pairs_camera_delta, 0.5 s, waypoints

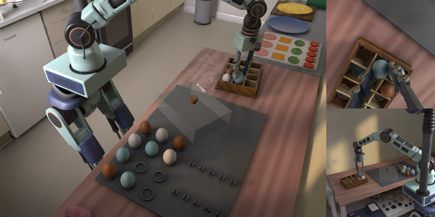R 331 -154 1108, 1 74 67, -93 25 -27, 38. Base. Camera 720, 0 -74 -67

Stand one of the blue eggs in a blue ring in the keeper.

position x=+0 y=+17 z=+15 rotation rx=+0.0 ry=+0.1 rz=-0.1 grip=-2 | base forward=+0 left=+0 turn_left=+0.0
